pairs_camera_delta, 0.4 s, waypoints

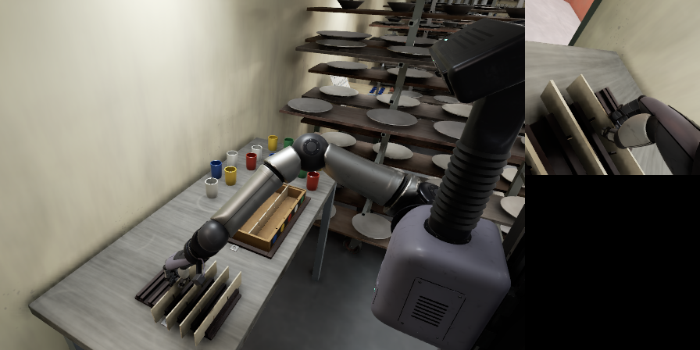R -213 281 793, -3 87 50, -97 -14 19, 0, tips 13 37 103, 18 50 105, 3 47 103, -10 45 101. Base. Camera 696, 4 -86 -50

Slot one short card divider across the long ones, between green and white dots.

position x=+3 y=-41 z=-22 grip=+1 thumb thumb_x=-1 thumb_y=+7 thumb_z=-2 index index_x=+0 index_y=-4 index_z=-1 middle middle_x=+0 middle_y=-2 middle_z=-1 ring ring_x=+0 ring_y=+0 ring_z=+0 | base forward=+0 left=+0 turn_left=+0.0
